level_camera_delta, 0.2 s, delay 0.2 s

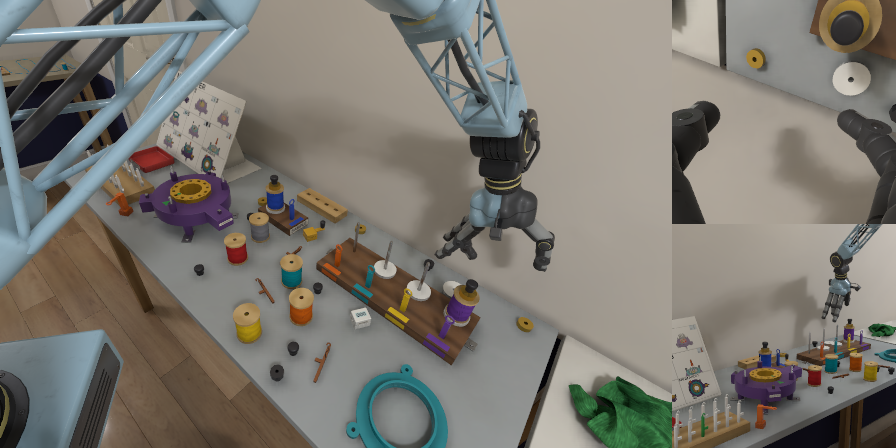R 389 465 500, 35 94 -5, -80 33 50, 107, tips 0 -70 176, 30 121 160, 0 60 178, -30 120 161. Base. Camera 645, 5 63 78, 100 -8 0

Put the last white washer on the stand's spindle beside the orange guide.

R511549508498497491470t500514500i500503497m500481492r500505495 B500500500
